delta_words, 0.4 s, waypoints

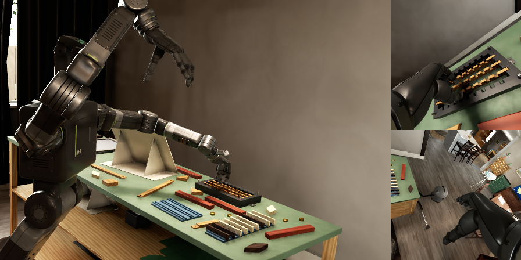R -67 102 1211, 0 100 0, 99 0 -16, 96, tips 15 -12 123, 21 106 124, 4 106 125, -13 107 122, -28 104 102. L 181 629 2039, 6 100 7, -69 9 -71, 13, tips 14 -26 125, 16 -63 126, 6 -44 74, -10 -40 66, -21 -39 60. Base. Camera 1572, 1 19 98, 100 -7 0

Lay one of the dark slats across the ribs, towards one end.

R right 0t500500500 L up 28 away 1 close 4t501495499i500500500m500500499r500500500l500500500 B500500500
